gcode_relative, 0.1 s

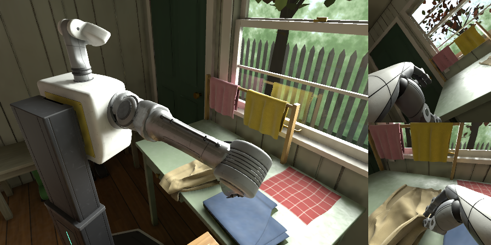R 368 -418 898, 22 50 -83, 91 -41 0, 0, tips 17 43 134, 25 60 136, 6 60 135, -11 54 132. L 264 157 932, 69 -17 -71, -69 17 -71, 79, tips 11 -4 134, 25 -98 135, 7 -99 135, -11 -99 132. Base. Camera -407 -726 1598, 74 49 -46, 54 -84 -2

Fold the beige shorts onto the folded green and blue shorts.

T1 G91 G1 X-1.4 Y-4.1 Z-5.2 A-1.2 B0.3 C0.0 S0.0
T1 M100 (thumb) 1.6 11.5 -7.8
T1 M100 (index) -1.2 -6.7 -3.6
T1 M100 (middle) -0.5 -3.5 -1.4
T2 G91 G1 X0.0 Y0.0 Z0.0 A0.0 B0.0 C0.0 S78.9
